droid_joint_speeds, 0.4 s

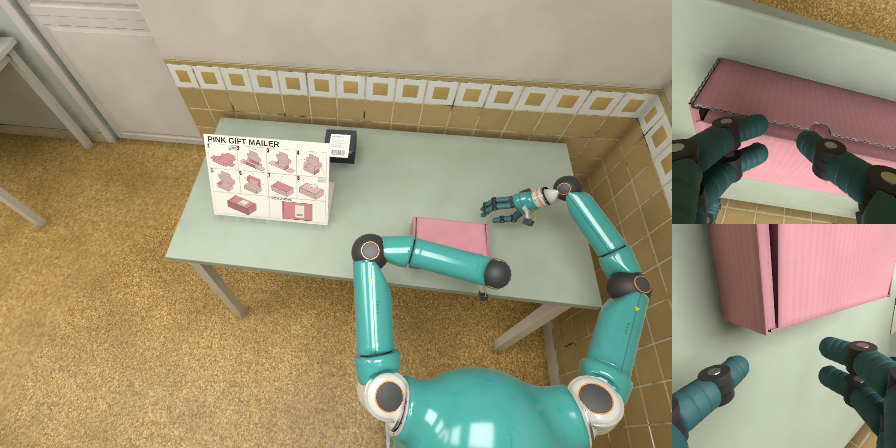R joints 112 60 -60 63 121 -78 -58, 667 -129 102, 5 66 -75, 6 75 66, 50, tips 0 -34 145, 12 33 147, -12 33 147. L joints 138 42 -76 115 82 -94 20, 475 -26 118, 48 0 -88, -11 99 -6, 20, tips 0 18 145, 12 -19 147, -12 -19 146. Torso joints 313. Base. Camera -15 303 1174, 51 6 -86, 6 -100 -3

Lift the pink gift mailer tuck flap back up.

[-0.40, 0.61, 0.17, 1.09, 0.04, 0.32, 0.32, 0.61, 0.000, 0.000, 0.000, 0.000, 0.000, 0.000, 0.000, 0.000, 0.000, -0.07, -0.07, -0.37, 0.46, -0.88, -0.02, 0.13, 0.84, 0.000, 0.015, 0.005, 0.000, -0.005, 0.003, 0.000, -0.007, 0.003, 0.001, 0.000, 0.000, 0.000]
